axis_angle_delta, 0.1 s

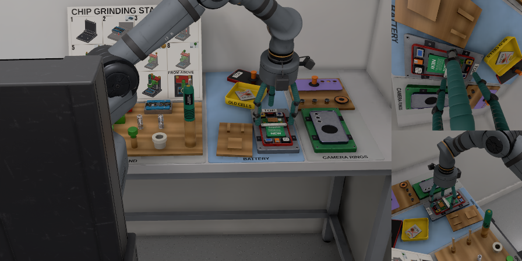R 428 -471 844, 17 0 -98, 49 87 9, 92. Base. Camera -729 -266 1568, 83 1 -55, 0 -100 -2

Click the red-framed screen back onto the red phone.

position: 1.3 0.1 1.8; rotation: -0.28 0.20 0.94 5.9
base: 0.0 0.0 0.0
